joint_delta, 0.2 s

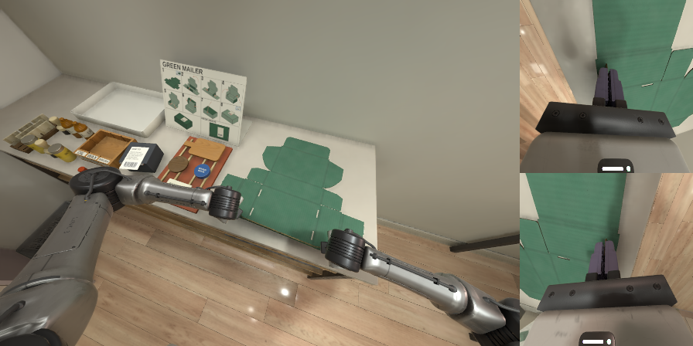R joints 57 43 -83 131 47 -104 162, 384 -180 877, 23 -21 -95, -96 -22 -18, 2. L joints 61 45 -86 129 48 -99 154, 406 193 881, 26 19 -95, 93 -31 19, 2. Torso joints 416. Base. Head 18 58. Camera 226 21 1471, 50 16 -85, 31 -95 0

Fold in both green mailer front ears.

R500501500501501499500498 L498499496499498499498498 B500500500
